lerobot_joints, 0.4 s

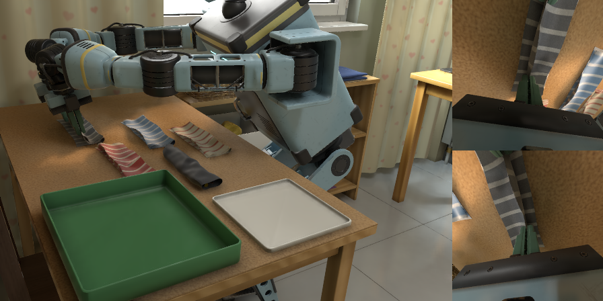R joints 119 22 -83 61 91 -103 -58, 611 -181 29, -24 -2 -97, 96 15 -24, 2. L joints 121 -12 -85 35 94 -99 -33, 587 -54 31, -24 -2 -97, -96 -16 24, 2. Torso joints 280. Base. Camera 679 1203 506, -37 -84 -40, -92 38 5
{"right_j1.pos": 119.2, "right_j2.pos": 21.8, "right_j3.pos": -83.3, "right_j4.pos": 61.5, "right_j5.pos": 91.1, "right_j6.pos": -102.9, "right_j7.pos": -58.5, "right_grip.pos": 2, "left_j1.pos": 121.0, "left_j2.pos": -12.0, "left_j3.pos": -84.9, "left_j4.pos": 34.9, "left_j5.pos": 93.8, "left_j6.pos": -98.6, "left_j7.pos": -33.4, "left_grip.pos": 2, "t1.pos": 279.5, "forward.pos": 0.0, "left.pos": 0.0, "turn_left.pos": 0.0}

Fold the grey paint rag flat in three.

{"right_j1.pos": 119.0, "right_j2.pos": 21.7, "right_j3.pos": -83.4, "right_j4.pos": 61.3, "right_j5.pos": 90.9, "right_j6.pos": -102.6, "right_j7.pos": -58.6, "right_grip.pos": 0, "left_j1.pos": 120.7, "left_j2.pos": -12.4, "left_j3.pos": -84.9, "left_j4.pos": 33.9, "left_j5.pos": 93.5, "left_j6.pos": -98.4, "left_j7.pos": -34.0, "left_grip.pos": 5, "t1.pos": 279.5, "forward.pos": 0.1, "left.pos": 0.0, "turn_left.pos": 0.0}
